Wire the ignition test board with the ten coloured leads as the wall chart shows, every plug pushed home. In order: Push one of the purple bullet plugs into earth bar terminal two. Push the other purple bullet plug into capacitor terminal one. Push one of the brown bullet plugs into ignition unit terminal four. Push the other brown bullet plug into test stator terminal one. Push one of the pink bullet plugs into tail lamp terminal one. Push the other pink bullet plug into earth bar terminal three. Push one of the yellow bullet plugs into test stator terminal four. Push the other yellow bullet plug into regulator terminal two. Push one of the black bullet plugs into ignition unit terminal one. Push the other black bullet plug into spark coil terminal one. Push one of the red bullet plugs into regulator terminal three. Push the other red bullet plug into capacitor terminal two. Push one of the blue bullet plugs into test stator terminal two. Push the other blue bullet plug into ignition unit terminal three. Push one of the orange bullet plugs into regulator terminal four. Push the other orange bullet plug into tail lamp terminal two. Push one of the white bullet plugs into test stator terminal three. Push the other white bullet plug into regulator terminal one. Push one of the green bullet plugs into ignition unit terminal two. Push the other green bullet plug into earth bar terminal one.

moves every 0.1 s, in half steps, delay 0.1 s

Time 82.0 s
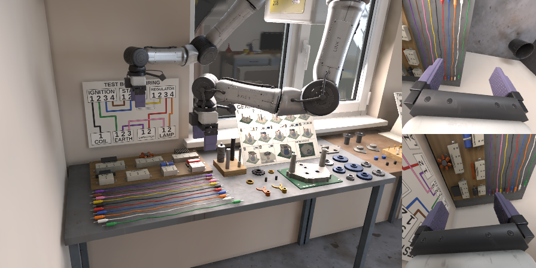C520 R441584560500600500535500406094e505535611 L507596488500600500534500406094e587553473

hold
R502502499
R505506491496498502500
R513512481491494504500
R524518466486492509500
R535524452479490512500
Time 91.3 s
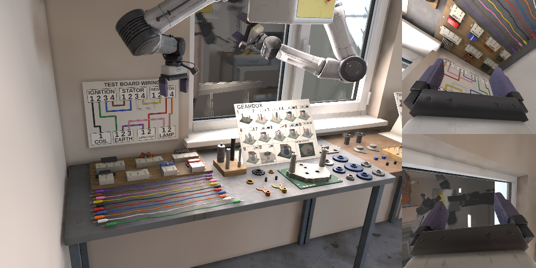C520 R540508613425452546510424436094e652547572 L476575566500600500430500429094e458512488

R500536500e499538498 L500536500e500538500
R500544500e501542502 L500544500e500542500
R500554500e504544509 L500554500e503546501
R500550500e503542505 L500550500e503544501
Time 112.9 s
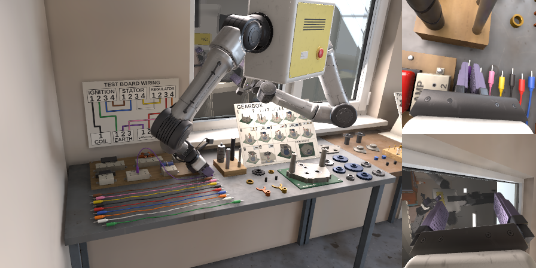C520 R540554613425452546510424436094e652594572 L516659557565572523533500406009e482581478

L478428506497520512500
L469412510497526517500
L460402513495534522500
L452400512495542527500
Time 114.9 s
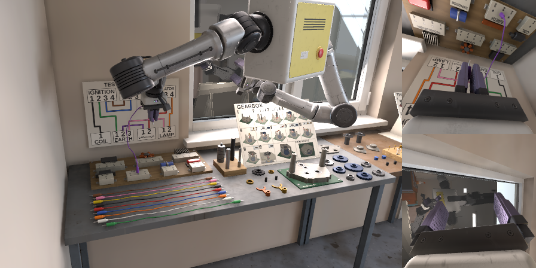C520 R540554613425452546510424436094e652594572 L453603566489596524409500458009e455542476

L534578464536512516500
L553592457538506515500
L560600458536502511500
L555598463534500510500
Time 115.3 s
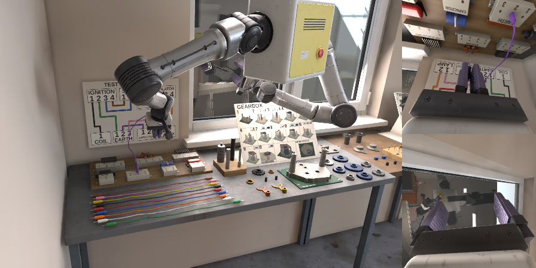C520 R540554613425452546510424436094e652594572 L460619558481585549406499466009e461541465

L546598471530500508500
L534592477526500508500
L521578483519500507500
L511560490511500504500
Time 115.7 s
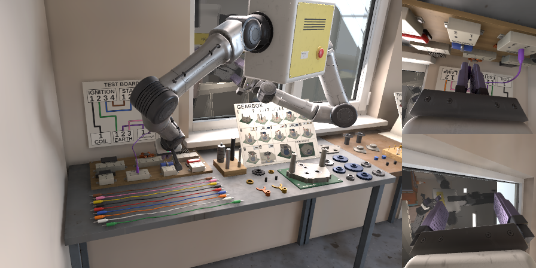C520 R540554613425452546510424436094e652594572 L468639553476572565406500466009e472554459

L505538496505500502500
hold
hold
hold
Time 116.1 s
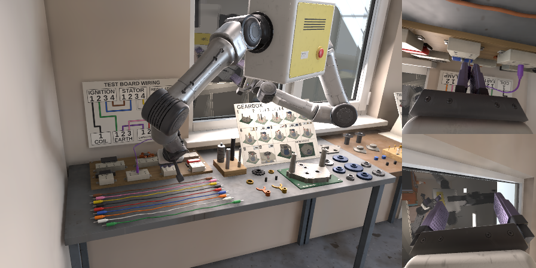C520 R540554613425452546510424436094e652594572 L469645552475569568406500466009e480561457

hold
hold
hold
L500504500
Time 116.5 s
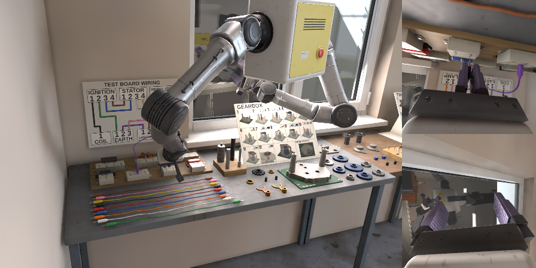C520 R540554613425452546510424436094e652594572 L469645552475569568406500466009e480561457

L500510500e502506504
L500512500e503508505
L501510502e504508503
L500508500e505508502
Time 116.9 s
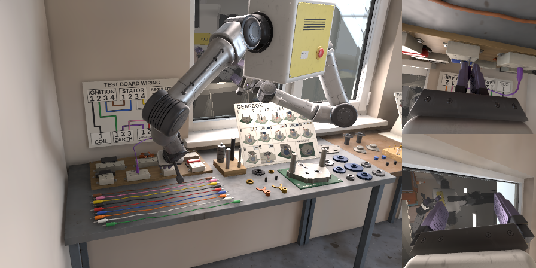C520 R540554613425452546510424436094e652594572 L469647552475569568406500466009e480562458

L500508500e504506503
Le501502502
hold
hold
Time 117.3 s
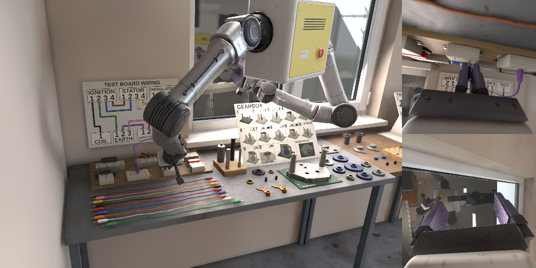C520 R540554613425452546510424436094e652594572 L469648552475569568406500466009e481563458

L498506501
L498510501
hold
L498504501501500502510
L498502501500500500508
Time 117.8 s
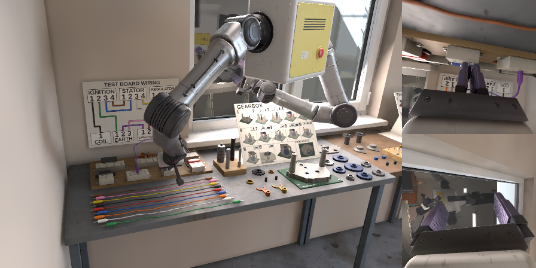C520 R540554613425452546510424436094e652594572 L469649552476569568406500466009e481564458

L498502501500498500500
hold
hold
hold
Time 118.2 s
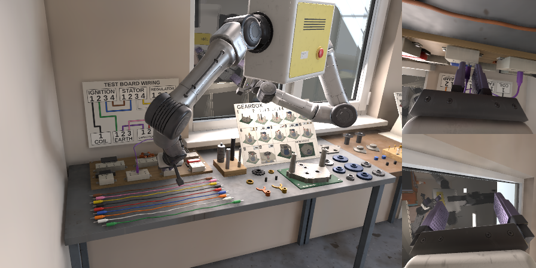C520 R540554613425452546510424436094e652594572 L469649552475569568406500465017e482565458

hold
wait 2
L501500502488500494500
L502498499476500492500
L496496497469500490500
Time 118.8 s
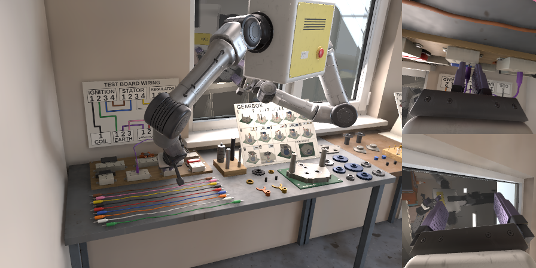C520 R541554613425452546510424436094e652594572 L470650552476571566406501465017e479563460

L500498496471500490500
L503500496481502493500
hold
L502500499499500498500
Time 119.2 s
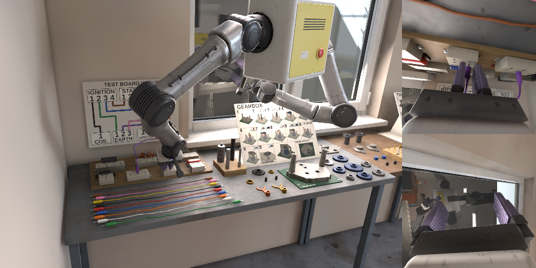C520 R540554613425452546510424436094e652594572 L469649552481583552406500466017e470558466

L500498500499500498483
L498498501500500500500
hold
L502502499
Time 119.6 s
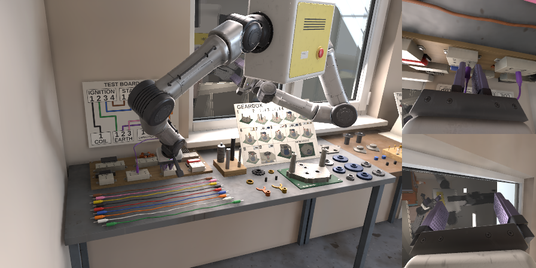C520 R540554613425452546510424436094e652594572 L469649551481584551406500466017e469558466

hold
hold
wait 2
L502506499
L503510496
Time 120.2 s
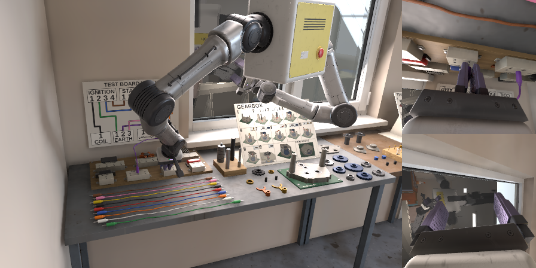C520 R540554613425452546510424436094e652594572 L469649551481584552406500466009e469558466

L503514496
L503516496
L503518496
L503520496
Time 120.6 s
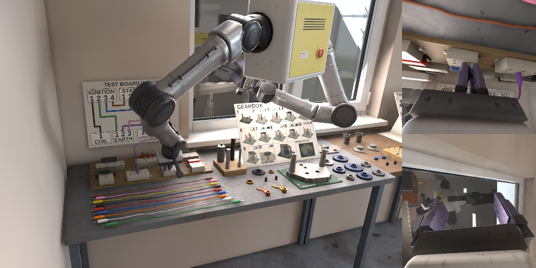C520 R540554613425452546510424436094e652594572 L469649551481583553406500466009e470558465

hold
hold
hold
L501506497
L499500498497500499510
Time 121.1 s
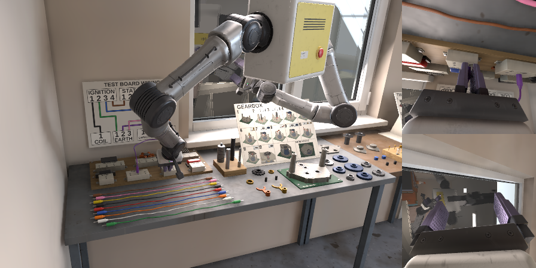C520 R540554613425452546510424436094e652594572 L469650551481583553406500466009e470559465

L500500500497500499508
hold
hold
hold
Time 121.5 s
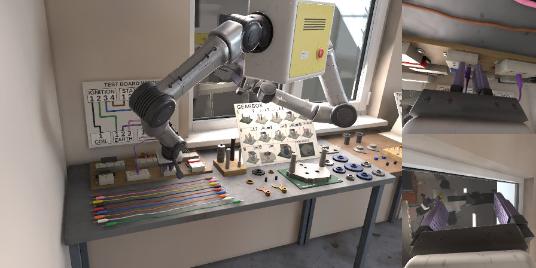C520 R540554613425452546510424436094e652594572 L469650551481584552406500466018e470559466

hold
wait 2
L500482496497502499500
L499460489495504498500
L492436484490510498500
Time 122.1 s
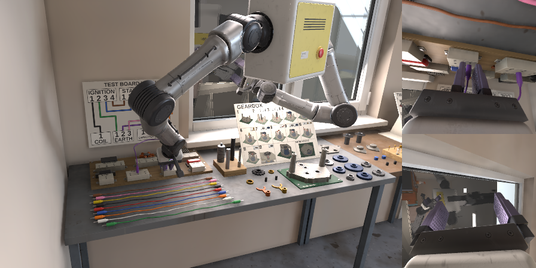C520 R540554613425452546510424436094e652594572 L470648551482584551406500467017e469558466

L488422479484518494500
L477420475475526494500
L468428471468532493500
L465448468462538494500
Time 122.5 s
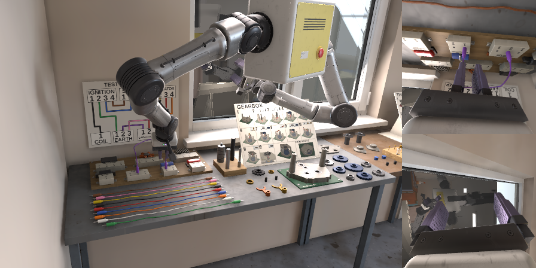C520 R540554613425452546510424436094e652594572 L466632546491591540402499481017e462542463

L461470465461540497500
L458488463462540498500
L453496462461540501500
L451500463461538506500
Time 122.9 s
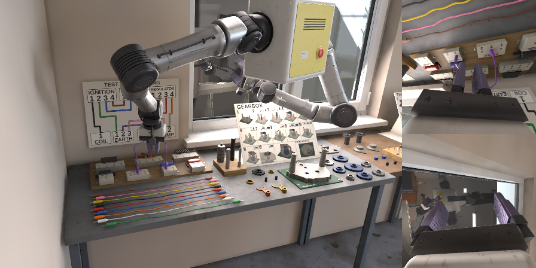C520 R540554613425452546510424436094e652594572 L457626538501599514400500509017e459534464

L449500462461538507500
L449500462463538511500e486502522
L449500462463538515500
L450504464464538517500
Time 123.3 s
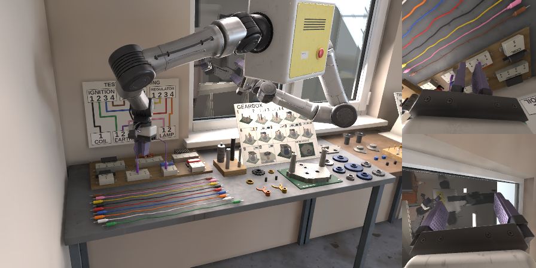C520 R540554613425452546510424436094e652594572 L447626530495599487407500537017e456534469

L451510468465538519500
L453520471466540523500
L456526472469540524500
L459532475470538525500
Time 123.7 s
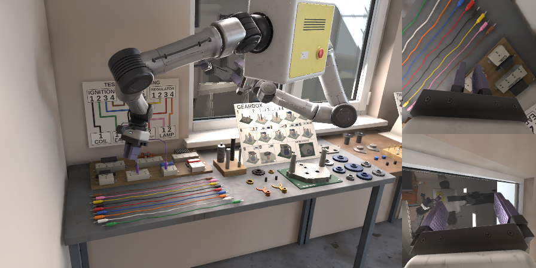C520 R540554613425452546510424436094e652594572 L437629524474591467421500562017e454537473

L459534475474538528500
L459536480475540532500
L461540479478538533500
L465548483480538532500
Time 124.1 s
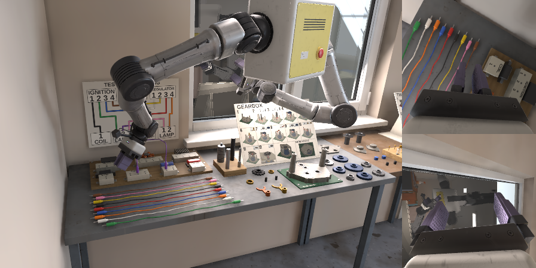C520 R540554613425452546510424436094e652594572 L428636519447575462442500581017e454543477

L467554487483536530500
L476556492487532528500
L483550493492524524500e509540529
L492532497497514512500
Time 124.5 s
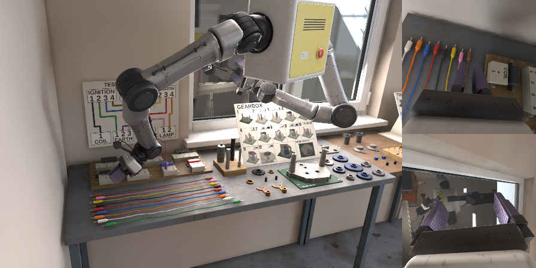C520 R540554613425452546510424436094e652594572 L421647516424557469463501593017e456552482

L497512499500506504500
L500502500
hold
L498502501
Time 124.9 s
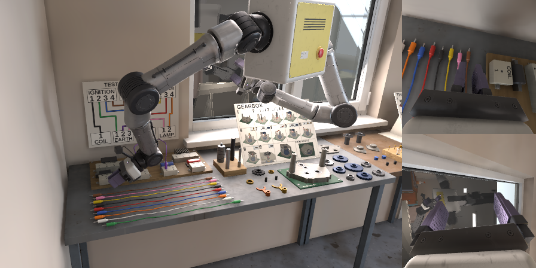C520 R540554613425452546510424436094e652594572 L421650515421554472467500594017e457555485

L481506493
L461510488
L447514481
L444518480
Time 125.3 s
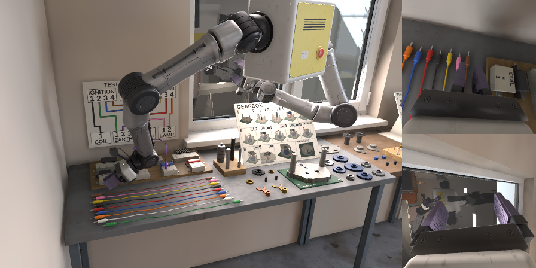C520 R540554613425452546510424436094e652594572 L415651514421554472467500594017e457556485

L457522485
L476522492
L490520498
L497516499
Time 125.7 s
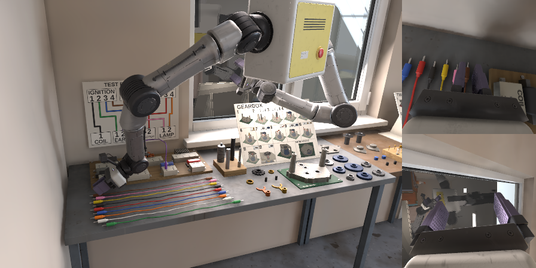C520 R540554613425452546510424436094e652594572 L407656511421554472467500594017e457558488

L500512500
L500510500
hold
hold
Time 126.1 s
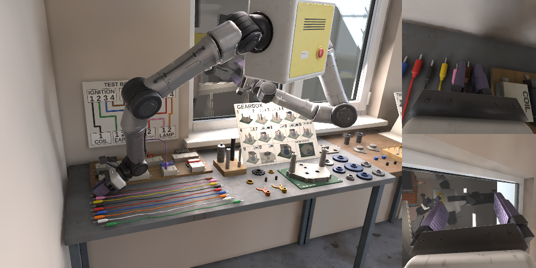C520 R540554613425452546510424436094e652594572 L407658511421554472467500594017e458560489

L500504500500500500483
hold
hold
hold
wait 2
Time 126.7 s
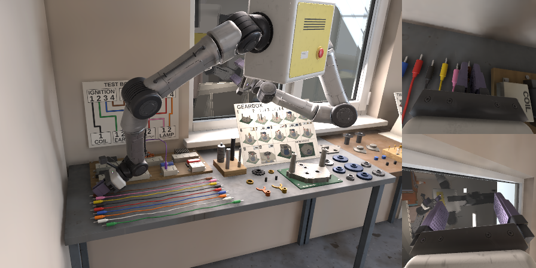C520 R540554613425452546510424436094e652594572 L407658511421554472466500594009e458560489

hold
hold
L502482508502496495500
L502456514505490491500
L500430524507482483500
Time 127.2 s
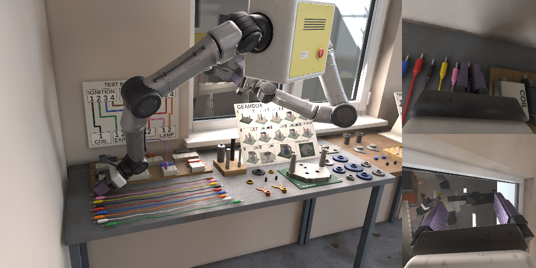C520 R540554613425452546510424436094e652594572 L408656512423556471465500594009e458559489

L502422532511474477500
L502426541515468471500
L504438545518464467500e480454501
L504452545522460467500
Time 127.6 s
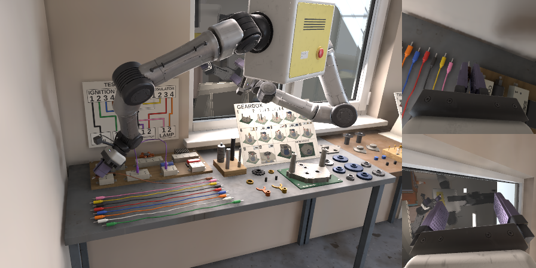C520 R540554613425452546510424436094e652594572 L408640519440571463447500585009e454548484

L504464545525460468500
L505474542527460469500
L505476542529460473500
L506482541533460476500
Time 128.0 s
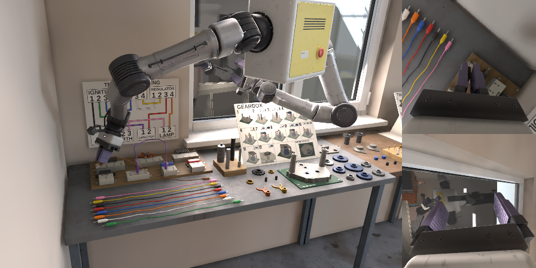C520 R540554613425452546510424436094e652594572 L409633528469588465425500566009e451543485

L507488543534460477500
L507494543534460479500
L508496545536460483500
L510498544537460485500
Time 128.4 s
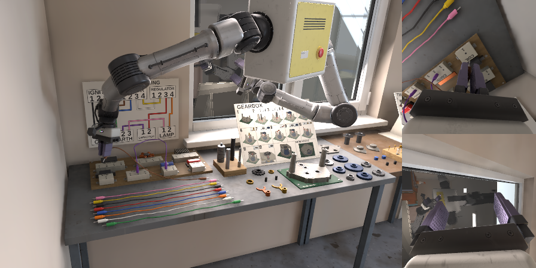C520 R540554613425452546510424436094e652594572 L411631537492598483409500541009e450542486

L511498541539462488500
L512498543540462492500
L514498542539460494500
L514500540540460496500
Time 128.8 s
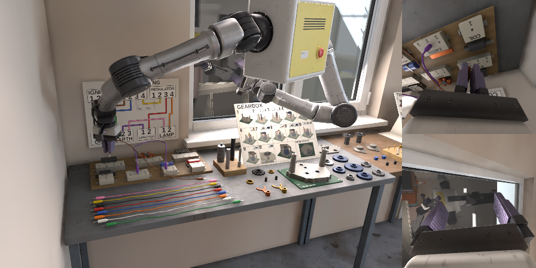C520 R540554613425452546510424436094e652594572 L413630547501599511401500513009e452543484

L514502540539462499500
L517512545538462502500e508506485
L519524549538462506500
L518542547535466508500
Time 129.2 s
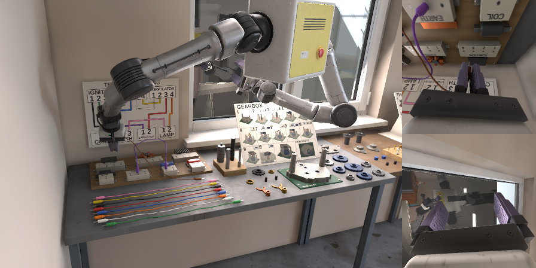C520 R540554613425452546510424436094e652594572 L416632556494593537401500484009e454544480

L517556536528472507500
L513558523518482505500
L507548510511490504500
L501528502
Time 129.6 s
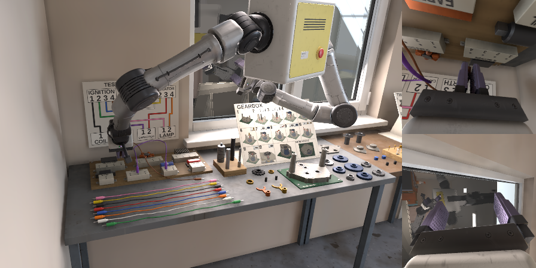C520 R540554613425452546510424436094e652594572 L419643563482584551406500467009e456552481

hold
hold
hold
hold
